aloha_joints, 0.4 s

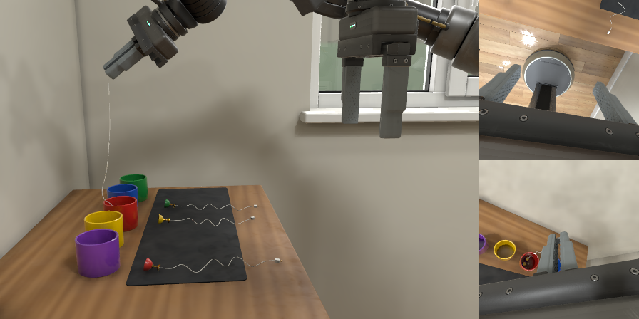R joints 116 29 -111 65 -53 -11 -93, 815 -335 310, 79 -8 -61, 36 -75 56, 6. L joints 131 -1 -108 96 -67 39 -171, 458 -10 252, 0 0 -100, 0 -100 0, 110. Torso joints 643. Camera 654 467 312, -9 -97 -22, -100 9 0
[2.294, -0.024, -1.879, 1.667, -1.165, 0.688, -2.990, 1.00, 2.023, 0.512, -1.941, 1.133, -0.921, -0.194, -1.631, 0.05, 0.643]

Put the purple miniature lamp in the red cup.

[2.293, -0.025, -1.880, 1.665, -1.165, 0.689, -2.992, 1.00, 2.001, 0.536, -1.967, 1.237, -0.910, -0.240, -1.563, 0.06, 0.643]
